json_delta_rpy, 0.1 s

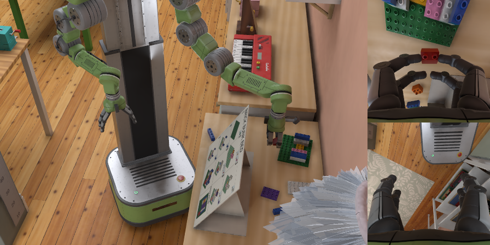R 159 -165 782, 0 0 -100, 0 100 0, 126, tips 18 -74 147, 18 74 147, -18 74 147, -18 -74 147. L 514 413 778, 0 -1 -100, 89 -45 0, 27, tips 19 23 131, 18 -20 131, -18 -11 128, -18 11 128. Base. Camera 1611 -382 2109, -69 25 -68, 36 93 -2

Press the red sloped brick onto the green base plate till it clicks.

{"left": {"position": {"x": 11.9, "y": 7.1, "z": 0.6}, "rotation": {"roll": 0.0, "pitch": 0.0, "yaw": -3.4}, "grip": 0.09, "middle": {"middle_x": 0.0, "middle_y": -1.3, "middle_z": 0.8}}}
